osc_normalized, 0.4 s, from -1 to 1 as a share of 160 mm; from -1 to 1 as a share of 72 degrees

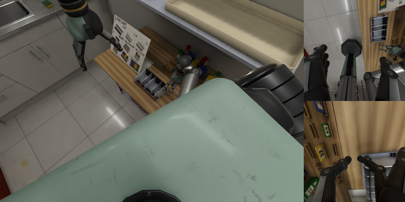R 401 -419 105, 3 -5 -100, -17 98 -5, 14, tips 0 -16 145, 23 102 129, 0 15 146, -23 103 129. L 484 -39 503, 0 0 -100, 0 -100 0, 126, tips 0 76 145, 23 -74 147, 0 -74 147, -23 -74 147. Base. Head -31 66. Camera 106 -32 820, 35 -21 -91, -52 -86 0

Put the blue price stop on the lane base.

[-0.409, -0.394, -0.095, 0.084, -0.022, 0.002, 0.78, 0.000, 0.000, 0.000, 0.000, 0.000, 0.000, 0.000, 0.000, 0.000, 0.000, 0.000, 0.000, 0.001, -0.002, 0.000, 0.000, 0.000, 0.000, -1.00, 0.000, 0.000, 0.000, 0.000, 0.000, 0.000, 0.000, 0.000, 0.000, 0.000, 0.000, 0.000, 0.000, 0.000, 0.000, 0.000, 0.000]
